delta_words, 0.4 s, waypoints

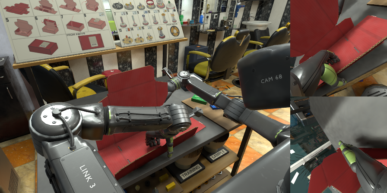R 5 341 651, -58 -43 -70, -53 84 -8, 29, tips 56 104 74, 27 142 100, 5 153 102, -17 145 97, -40 122 87. L 52 485 460, 6 100 -7, 50 -9 -86, 63, tips 16 -7 125, 21 -84 126, 5 -87 125, -13 -88 122, -27 -90 109. Base. Camera 1366, -2 49 87, 100 3 0

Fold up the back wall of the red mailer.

R right 32 down 2 near 53 tipaway 13 ccw 6 tipleft 8 close 1t500500500i500502497m500500500r500499500l499499501 L down 14 near 2 tipnear 2 tipright 1 open 11t499501500i503486499m500495502r500500500l500500500 B500500500
